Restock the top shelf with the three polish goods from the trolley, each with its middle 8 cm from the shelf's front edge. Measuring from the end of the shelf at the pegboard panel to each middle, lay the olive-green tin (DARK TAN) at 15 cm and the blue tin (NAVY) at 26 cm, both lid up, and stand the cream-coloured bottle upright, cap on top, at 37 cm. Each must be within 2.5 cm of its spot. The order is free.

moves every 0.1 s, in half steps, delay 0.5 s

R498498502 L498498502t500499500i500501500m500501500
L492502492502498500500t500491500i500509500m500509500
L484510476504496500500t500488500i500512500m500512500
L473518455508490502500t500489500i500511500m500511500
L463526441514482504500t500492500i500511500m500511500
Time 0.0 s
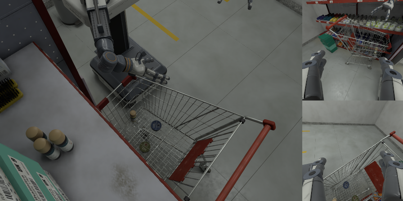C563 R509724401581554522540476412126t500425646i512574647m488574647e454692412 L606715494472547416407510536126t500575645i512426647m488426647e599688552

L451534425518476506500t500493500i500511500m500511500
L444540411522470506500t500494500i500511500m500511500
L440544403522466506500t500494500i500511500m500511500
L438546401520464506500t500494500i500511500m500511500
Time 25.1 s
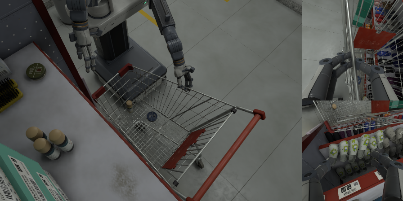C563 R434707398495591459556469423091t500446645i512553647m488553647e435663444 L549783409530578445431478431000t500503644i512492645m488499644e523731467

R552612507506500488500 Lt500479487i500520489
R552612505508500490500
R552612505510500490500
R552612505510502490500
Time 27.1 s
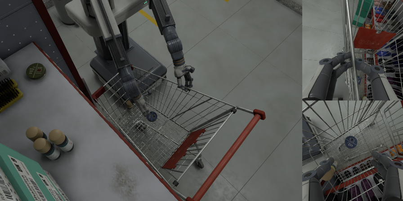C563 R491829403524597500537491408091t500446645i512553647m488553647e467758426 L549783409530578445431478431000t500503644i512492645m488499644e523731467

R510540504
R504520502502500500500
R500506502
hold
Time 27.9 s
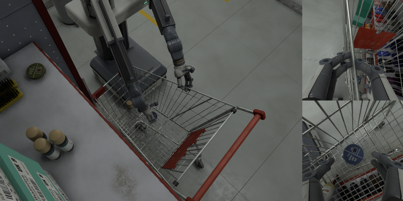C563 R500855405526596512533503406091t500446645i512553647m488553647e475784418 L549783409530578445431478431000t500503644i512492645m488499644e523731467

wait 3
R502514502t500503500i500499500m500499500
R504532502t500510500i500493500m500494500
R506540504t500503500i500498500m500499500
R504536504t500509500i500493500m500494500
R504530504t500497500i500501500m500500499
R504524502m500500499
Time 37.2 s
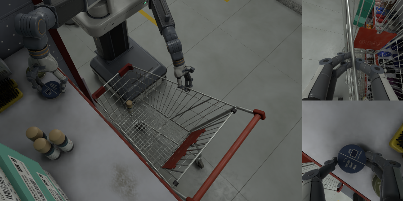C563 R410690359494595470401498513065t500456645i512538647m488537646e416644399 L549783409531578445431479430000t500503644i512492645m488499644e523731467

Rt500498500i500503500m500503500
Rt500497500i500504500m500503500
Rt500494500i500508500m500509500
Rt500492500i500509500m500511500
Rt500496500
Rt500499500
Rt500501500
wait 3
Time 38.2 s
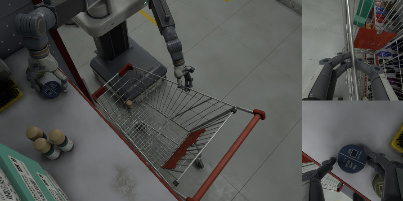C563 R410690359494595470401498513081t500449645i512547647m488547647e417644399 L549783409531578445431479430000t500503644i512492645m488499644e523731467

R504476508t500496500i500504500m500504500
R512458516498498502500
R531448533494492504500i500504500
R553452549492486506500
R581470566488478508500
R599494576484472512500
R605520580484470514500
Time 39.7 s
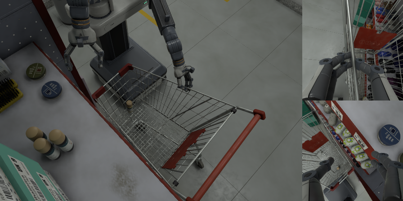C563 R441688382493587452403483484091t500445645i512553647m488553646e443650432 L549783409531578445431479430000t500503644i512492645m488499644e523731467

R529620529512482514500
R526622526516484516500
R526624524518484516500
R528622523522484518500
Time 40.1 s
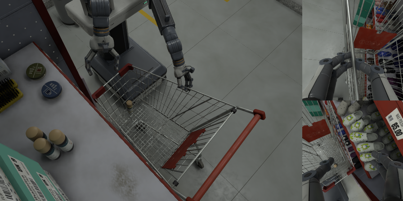C563 R452711392493586450409474468091t500445645i512553647m488553646e451671444 L549783409531578445431479430000t500503644i512492645m488499644e523731467

R528622521524484520500
R528622521528486521500
R526622520532486523500
R528620519536486525500
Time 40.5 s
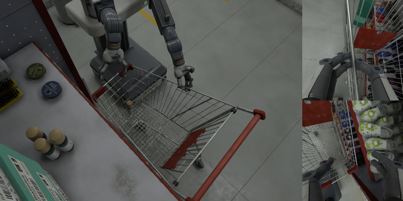C563 R458737397489589456417468454091t500445645i512553647m488553646e457691447 L549783409531578445431479430000t500503644i512492645m488499644e523731467

R528620519540488527500
R528616517542490525500
R528610517544490525500
R526606514546490525500
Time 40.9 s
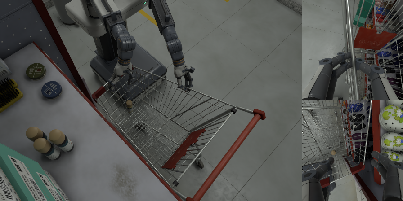C563 R464764402480593470428465440091t500445645i512553647m488553646e466709443 L549783409531578445431479430000t500503644i512492645m488499644e523731467

R524606514546490525500
R520604514544492521500
R514598516540494519500
R508584514530496515500
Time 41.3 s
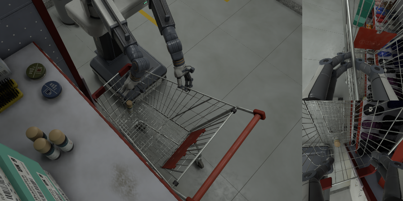C563 R469790406465593494440472425091t500445645i512553647m488553646e479730432 L549783409531578445431479430000t500503644i512492645m488499644e523731467

R500572514522496510500
R494556512514498506500
R492542510
R494522506502500500500
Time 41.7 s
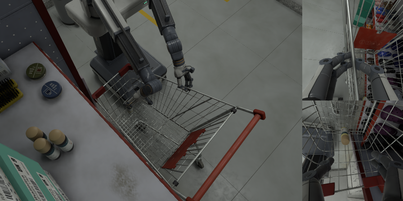C563 R474812409449583520449489415091t500445645i512553647m488553646e493754418 L549783409531578445431479430000t500503644i512492645m488499644e523731467

hold
hold
hold
hold
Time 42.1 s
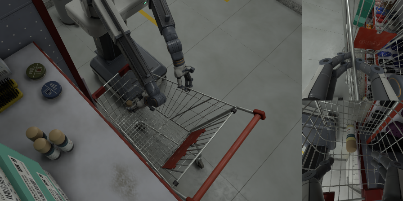C563 R474828412441574533452500412091t500445645i512553647m488553646e498774412 L549783409531578445431479430000t500503644i512493645m488499644e523731467

hold
R498498500
hold
R500498500
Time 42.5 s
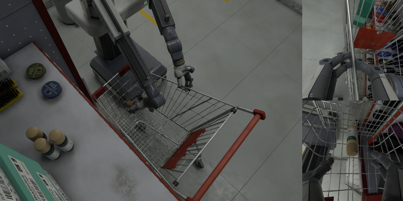C563 R474832412441573533452501412091t500445645i512553647m488553646e498777412 L549783409531578445431479430000t500503644i512493645m488499644e523731467

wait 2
R490524510t500507500i500496500m500495500
R480552516t500515500i500489500m500488500
R476564518t500513500i500488500m500488500
R478562518i500489500m500488500
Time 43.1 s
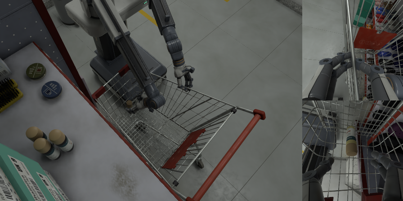C563 R473832412441573533452501412091t500445645i512553647m488553646e498777412 L549783409531578445431479430000t500503644i512492645m488499644e523731467

R482552516i500495500m500495500
R484542512t500502500i500495500m500495500
R488528508t500504500i500495500m500496500
R492516506t500501500i500499500m500499500
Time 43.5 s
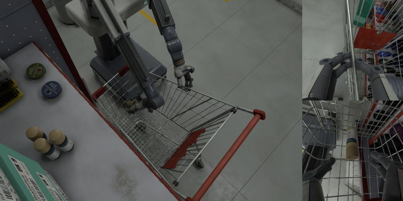C563 R472837414441573533452501412081t500452645i512550647m488549646e496781413 L549783409531578445431479430000t500503644i512492645m488499644e523731467

R496506504t500508499i500494499m500494499
Rt500502500i500498500m500499500
Rt500507499i500494499m500494499
Rt500498500i500501500m500501500
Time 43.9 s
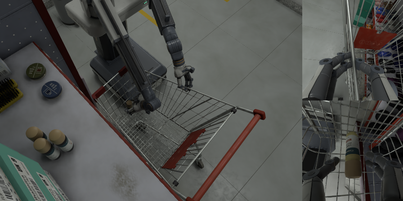C563 R468849416441573533452501412063t500459645i512540647m488539646e493792415 L549783409531578445431479430000t500503644i512492645m488499644e523731467

Rt500503500i500496500m500497500
Rt500511501i500489501m500490501
Rm500489501
Rt500510500i500489500m500489500
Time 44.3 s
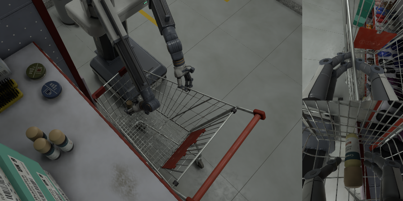C563 R467852417441573533452501412053t500465645i512535646m488534646e492794416 L549783409531578445431479430000t500503644i512492645m488499644e523731467

Rt500506498i500495498m500495499
Rt500516493i500488495m500490496
Rt500525489i500482493m500483494 Lt500481489i500522487
Rt500525489i500481493m500482493
Ri500480493m500481493
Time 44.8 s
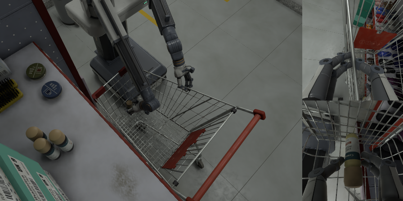C563 R467852417441573533452501412035t500474646i512526647m488526647e492794416 L549783409531578445431479430000t500503644i512492645m488499644e523731467

Rt500526488i500477492m500479492
Rm500479493
R500494500
R504478498
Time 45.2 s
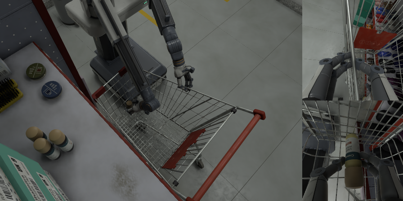C563 R467852417441573533452501412029t500477645i512524646m488523646e492794416 L549783409531578445431479430000t500503644i512493645m488499644e523731467

R510458494498498498500
R512434490496494494500
R510414488496488490500
R504392488494482484500
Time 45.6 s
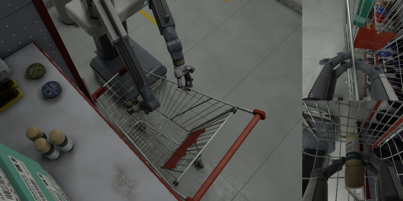C563 R467852417441573533452501412029t500477644i512523646m488523646e492794416 L549783409531578445432479430000t500503644i512493645m488499644e523731467

R498376488490474480500
R492370488488470478500
R488372488486466478500
R486372488484464478500
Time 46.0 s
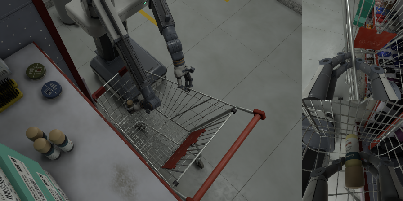C563 R468844415442575531454501411029t500477644i512523646m488523646e493787416 L549783409531578445432479430000t500503644i512493645m488499644e523731467

R484370488484464480500
R484368488484464484500
R486370488484464486500
R486372490482464490500
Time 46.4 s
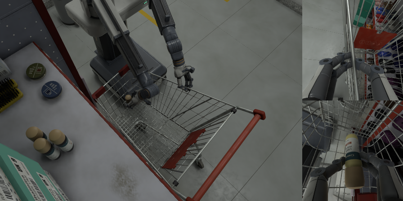C563 R469821412449584517470500405029t500477644i512523646m488523646e488761423 L549783409531578445432479430000t500503644i512493645m488499644e523731467

R484372490482466492500
R484372488482466494500
R486372486482466496500
R486372488482466498500
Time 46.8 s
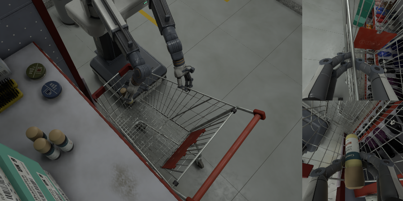C563 R466794409460592495495492400029t500477644i512523646m488523646e478734434 L549783409531578445432479430000t500503644i512493645m488499644e523731467

R484370488482466500500
R484372486482468502500
R486374484482468502500
R486374482480468504500
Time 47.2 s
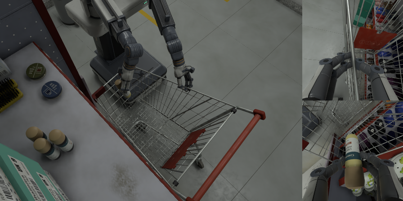C563 R463768405471592475519479404029t500477644i512523646m488523646e470713444 L549783409531578445432479430000t500503644i512493645m488499644e523731467

R484374482480468508500
R482376480480468510500
R482376476480468510500
R481376470480468512500
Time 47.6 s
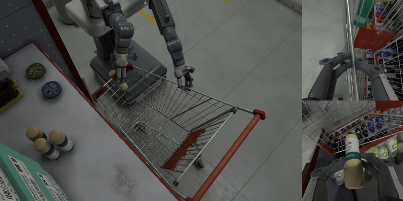C563 R460741402480588457541467415029t500477644i512523646m488523646e462695450 L549783409531578445432479430000t500503644i512493645m488499644e523731467

R477376466480468516500
R473382455482468520500
R471390445484468522500
R465404429488468524500
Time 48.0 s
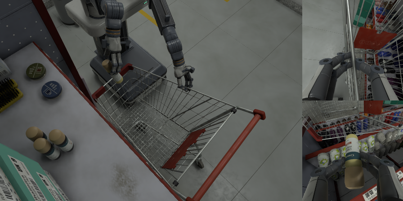C563 R457716397489581442561459432029t500477644i512523646m488523646e456678454 L549783409531578445431479430000t500503644i512493645m488499644e523731467

R460416415494466526500
R454430401499468528500
R454446397503470528500
R456462397508472526500
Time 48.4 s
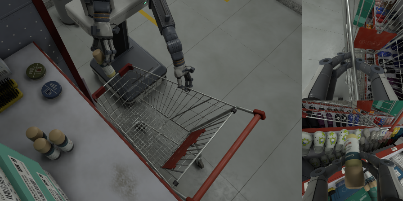C563 R453690389496571430579459454029t500477644i512523646m488523646e450662452 L549783409531578445431479430000t500503644i512493645m488499644e523731467

R458474403510474524500
R460486411510478520500
R463496423508482518500
R469506437508486514500
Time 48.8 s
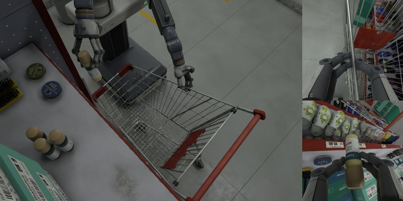C563 R445673372500568427593474476029t500477644i512523646m488523646e442647436 L549783409531578445431479430000t500503644i512493645m488499644e523731467

R475512452506490510500
R483518470502494506500
R488520484500496502500
R494510496
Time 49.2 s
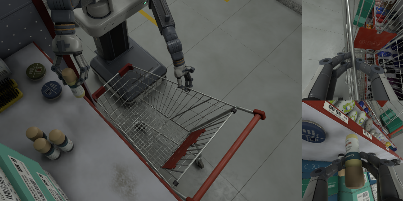C563 R436668351502573432599491493029t500477644i512523646m488523646e434637413 L549783409531578445432479430000t500503644i512493645m488499644e523731467

hold
R500496504
hold
hold
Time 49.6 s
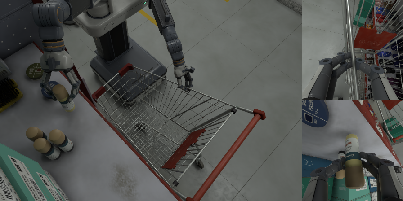C563 R430671339501577436600499501029t500477644i512523646m488523646e430638400 L549783409531578445432479430000t500503644i512493645m488499644e523731467

hold
R500496506
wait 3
R500496506
R500500506
R500502504
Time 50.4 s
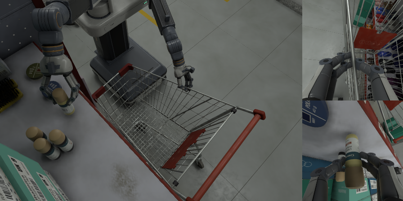C563 R429673338502577436600499502029t500477644i512523646m488523646e429639399 L549783409531578445432479430000t500503644i512493645m488499644e523731467

R500504502
R500504504
R500506504
R500506504t500526489m500479492
R498506504
R500496504 L500496502500500500500
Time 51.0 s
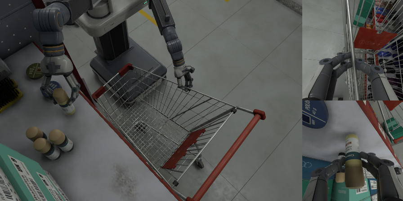C563 R429674338502577436600499502029t500477644i512523646m488523646e429640399 L549783409531578445432479430000t500503644i512493645m488499644e523731467

hold
R500496502
hold
hold
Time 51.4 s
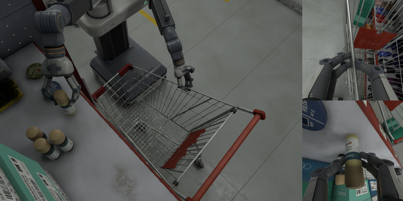C563 R429676338502576436600499502029t500477644i512523646m488523646e429642399 L549783409531578445432479430000t500503644i512493645m488499644e523731467

hold
Rt500521492i500482494m500483494
Rt500508497i500493498m500493498
Rt500499500i500501500m500501500
Rt500498500i500502500m500502500
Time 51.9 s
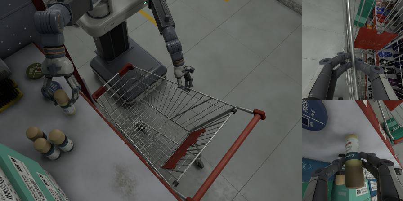C563 R429676338502577436600499502029t500477644i512523646m488523646e429642399 L549783409532578446432479430000t500503643i512493644m488499644e523731466

Rt500498500i500503500m500503500
Rt500497500i500504500m500504500
Rt500488500i500511500m500511500
Ri500511500m500511500
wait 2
Rt500498501
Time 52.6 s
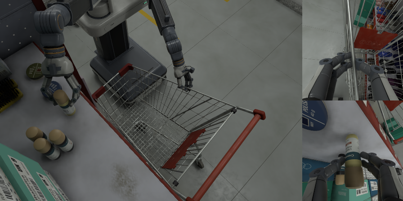C563 R429676338502577436600499502035t500474645i512526646m488526646e429642399 L549783409532578446432479430000t500503643i512493644m488499644e523731466

hold
Rm500501501
hold
hold
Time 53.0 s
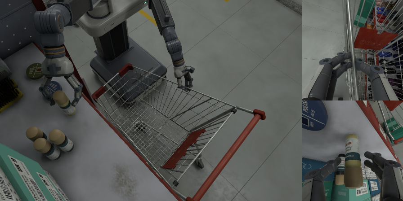C563 R429676338502577436600499502057t500463645i512537646m488536646e429642399 L549783409532578446432479430000t500503643i512493644m488499644e523731466

R500482518t500492500i500508501m500507500
R499470532t500484500i500516501m500515500
R503462550498500500500i500515500
R509462562496500502500
R517468578494500502500
R522480588494500500500
R526496591494500500500m500501500
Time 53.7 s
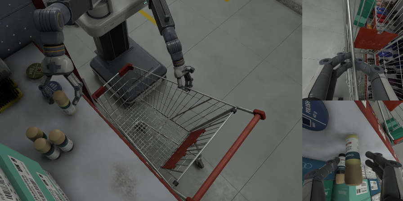C563 R429674340502576436600499502066t500458646i512541647m488541647e429641400 L549783409532578446432479430000t500503643i512493644m488499644e523731466

R528508587494500500500
R529518577496500500500
R527520567498500500500
R523520556498500500500
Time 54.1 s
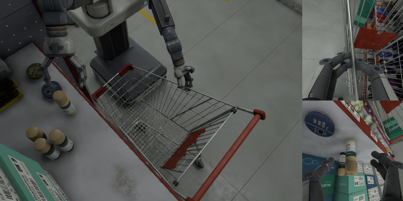C563 R432668353501574433600500502090t500446646i512553647m488552647e431637412 L549783409532578446432479430000t500503643i512493644m488499644e523731466

R519518544498500500500
R510510526
R504502512
R500496504
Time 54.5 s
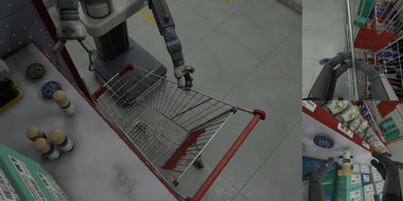C563 R438670370501572430600500502090t500446646i512553647m488553647e435641430 L549783409532578446432479430000t500503643i512493644m488499644e523731466

hold
hold
hold
L502496500496506502500
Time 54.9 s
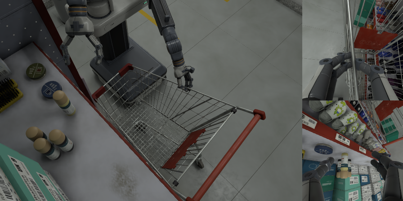C563 R441674377501571429600500502090t500446646i512553647m488553647e438646439 L549783409532578446432479430000t500503643i512493644m488499644e523731466

L504496498494508504500
L506496490
R500498502 L508496484498502502500
L510496476t500477485i500518492
L513496470498500502500
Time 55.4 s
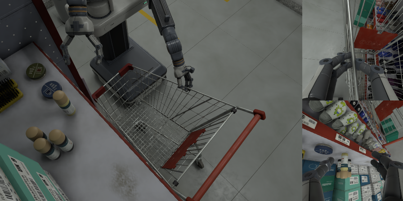C563 R441674377501571430600500502090t500446646i512553647m488553647e438646439 L549783409532578446432479430000t500503643i512493644m488499644e523731466

L513496466498498500500
L513498464
L511498462498500502500
L511496464498500502500t500481487m500517491
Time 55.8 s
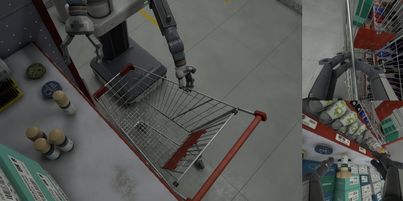C563 R441673377501571430600500502090t500446646i512553647m488553647e438646439 L551783408530578445431477431000t500502643i512492644m488499644e525732466

L509496466498498502500
L507496472
L504496476
L504496482500500500500
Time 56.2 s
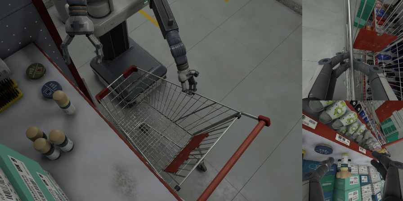C563 R441673377501571430600500502090t500446646i512553647m488553647e438646439 L554783402532577445433477429000t500499642i512490645m488498645e527732460

L502496488
hold
L498496496498502502500
Li500519491
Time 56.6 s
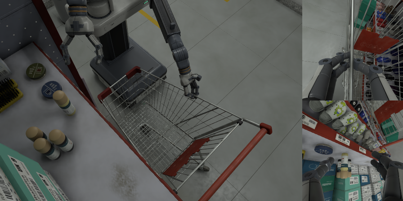C563 R441674377501571430600500502090t500446646i512553647m488553647e438646439 L557783397532577446435477428000t500499642i512491645m488498645e529732454

hold
L500498502500500500500
hold
hold
